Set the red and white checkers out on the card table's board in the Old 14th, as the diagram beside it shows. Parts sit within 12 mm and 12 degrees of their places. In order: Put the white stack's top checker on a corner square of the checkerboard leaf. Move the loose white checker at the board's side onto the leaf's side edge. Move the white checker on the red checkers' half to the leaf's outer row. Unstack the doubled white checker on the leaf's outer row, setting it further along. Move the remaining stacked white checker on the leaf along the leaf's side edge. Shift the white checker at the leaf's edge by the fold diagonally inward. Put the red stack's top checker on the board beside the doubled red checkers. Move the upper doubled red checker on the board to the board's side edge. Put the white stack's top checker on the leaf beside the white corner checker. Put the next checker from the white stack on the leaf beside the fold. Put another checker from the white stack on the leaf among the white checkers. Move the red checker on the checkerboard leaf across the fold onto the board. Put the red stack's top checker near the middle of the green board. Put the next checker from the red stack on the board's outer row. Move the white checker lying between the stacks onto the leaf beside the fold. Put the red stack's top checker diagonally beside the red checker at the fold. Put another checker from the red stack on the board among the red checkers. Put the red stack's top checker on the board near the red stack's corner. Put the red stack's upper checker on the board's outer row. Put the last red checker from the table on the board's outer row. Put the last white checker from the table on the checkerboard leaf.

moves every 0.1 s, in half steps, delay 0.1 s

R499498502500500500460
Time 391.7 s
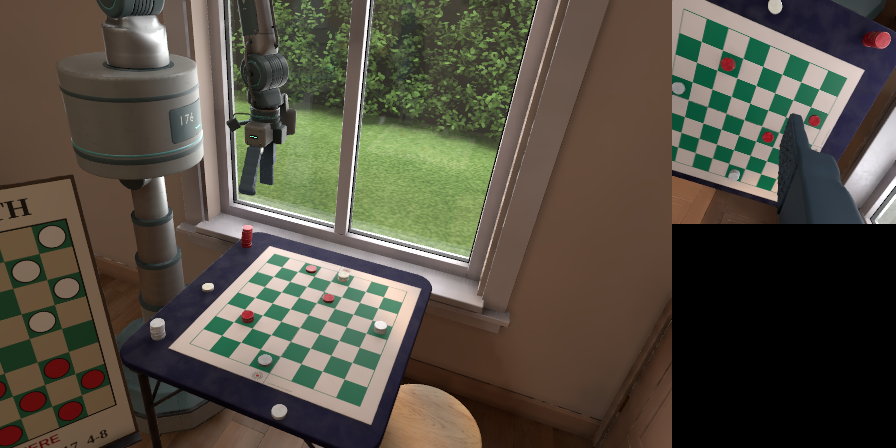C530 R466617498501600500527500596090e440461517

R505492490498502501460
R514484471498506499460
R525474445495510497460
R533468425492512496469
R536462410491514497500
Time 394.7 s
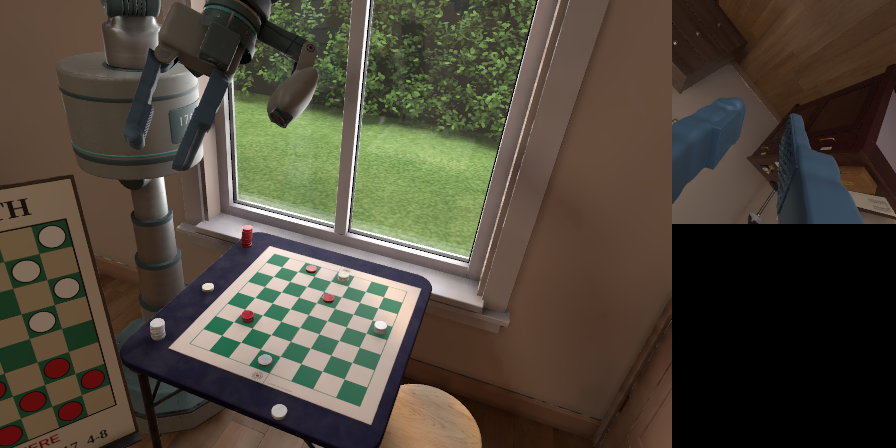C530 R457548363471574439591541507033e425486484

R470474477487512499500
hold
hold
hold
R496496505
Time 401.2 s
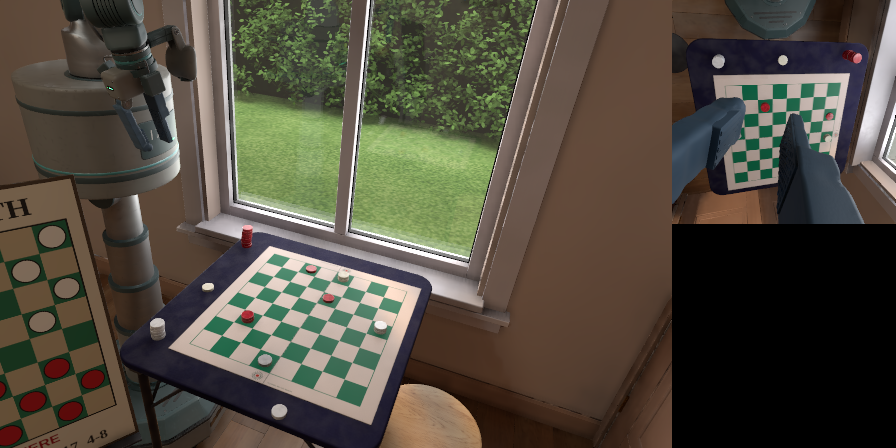C530 R418583466514597519558477578033e390433492

B500459500
B500472499
B500486500
hold
hold
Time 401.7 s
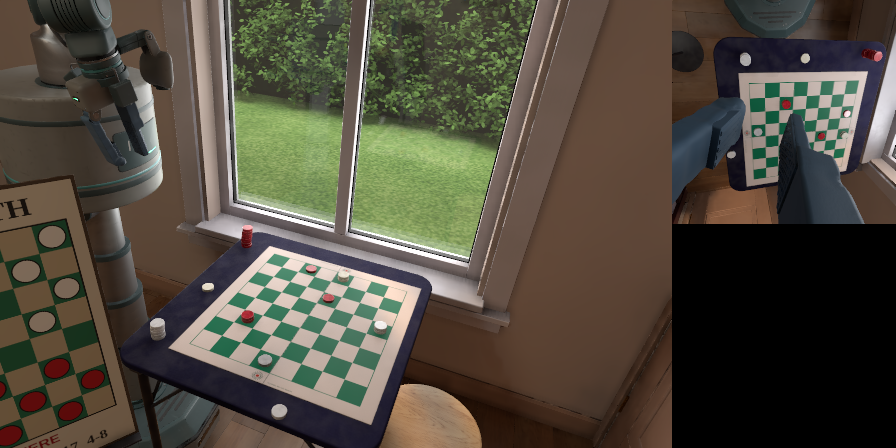C530 R414583451514597519558476578033e384433475

hold
hold
hold
R498500501
R499506506e501508502
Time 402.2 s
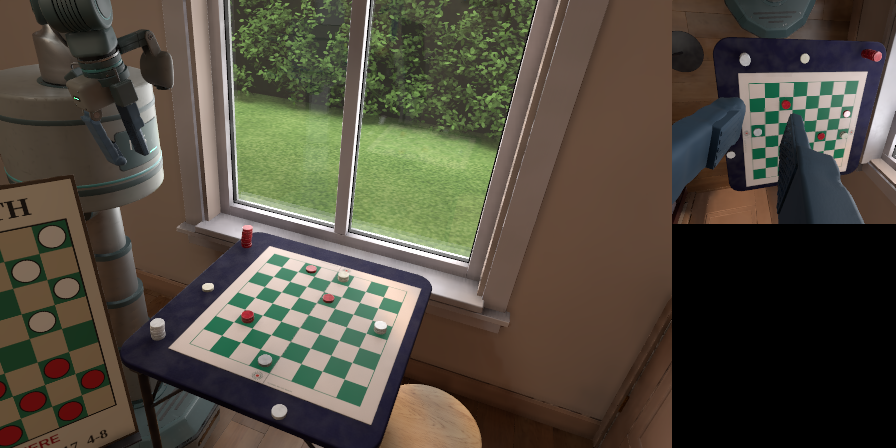C530 R414583451514597519558477578033e384433474

R499514506e501518502
R498522504e500526500
R498526501e500530500
R498534501e500538500
R498542504e502544499
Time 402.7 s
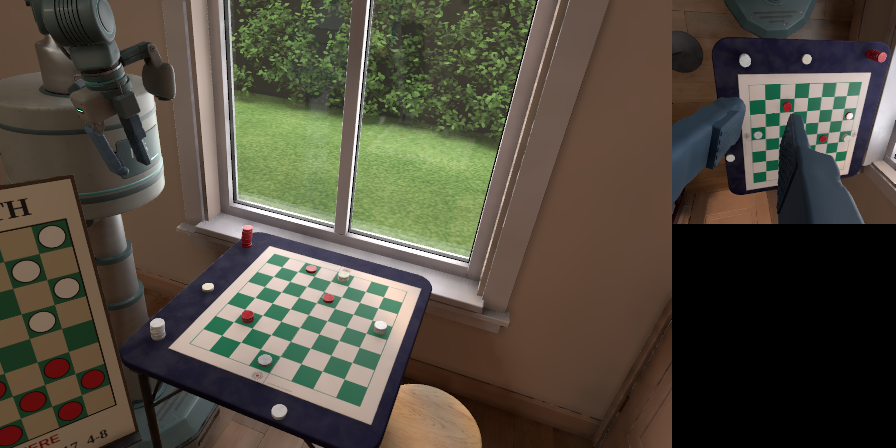C530 R414589451514597519558477578033e385438474

R498548504e504548495
R500552503e507550490
R498546501e505548494
R497544502e502544496
R498540504e502544499
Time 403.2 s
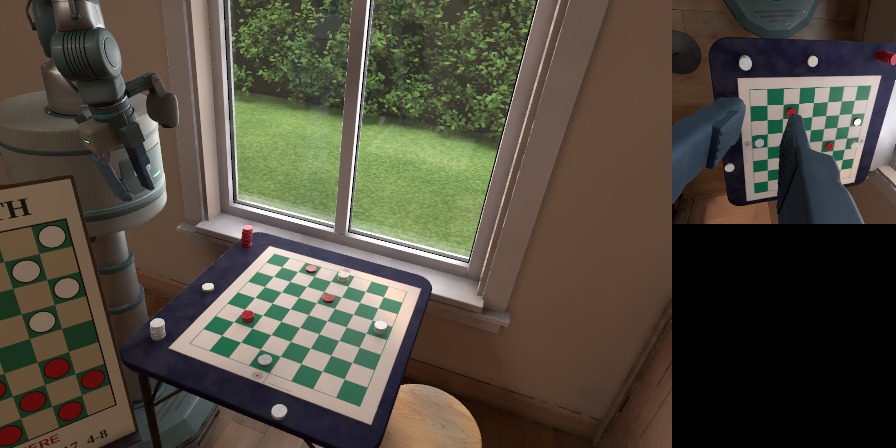C530 R414602451514597519558477578033e385450473

R498538504e501542502
R500538503e500542503
R498540501e500544500
R498542501e502546499
R498544501e503546498
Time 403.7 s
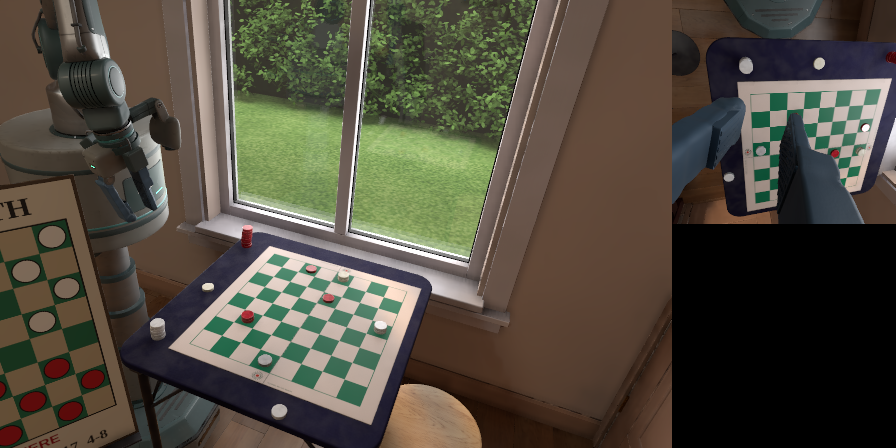C530 R414613451514597519558477578033e385462473

R498542504e502544499
R498538504e500542500
R500536503e501540502
R500538503e500542500
R498542501e502544499
